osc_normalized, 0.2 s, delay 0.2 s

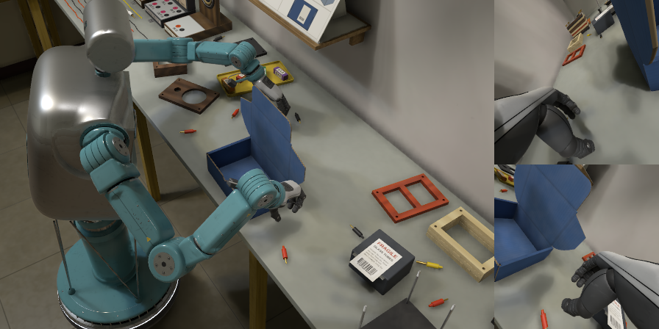R 533 -398 931, 5 3 -100, 86 50 6, 35, tips 16 22 124, 21 72 125, 4 71 125. L 623 94 842, 2 -1 -100, -81 59 -2, 54, tips 15 -12 124, 21 -81 125, 4 -81 125. Base. Camera 260 -1211 1969, 15 69 -71, 98 -22 -1

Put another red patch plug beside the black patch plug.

[0.000, 0.000, 0.000, 0.000, 0.000, 0.000, 0.28, 0.000, 0.000, 0.000, 0.000, 0.000, 0.000, 0.000, 0.000, 0.000, -0.102, 0.093, 0.041, -0.005, 0.008, -0.018, -0.14, 0.000, 0.000, 0.000, 0.000, 0.000, 0.000, 0.000, 0.000, 0.000, 0.000, 0.000, 0.000]
